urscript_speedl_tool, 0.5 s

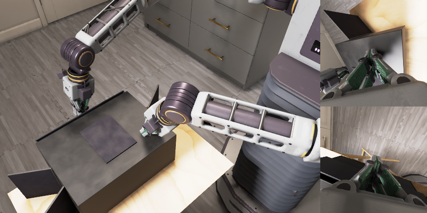R -278 716 625, -16 98 -13, 74 21 64, 0. L -36 659 513, -35 86 36, 60 50 -63, 0. Camera 1489, 0 74 67, 100 1 0

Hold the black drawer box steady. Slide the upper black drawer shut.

speedl(in_tool([-0.028, -0.001, -0.001, 0.00, 0.00, 0.00]), a=5) # right
rq_move(255) # right
speedl(in_tool([0.000, 0.000, 0.000, 0.00, 0.00, 0.00]), a=5) # left
rq_move(255) # left
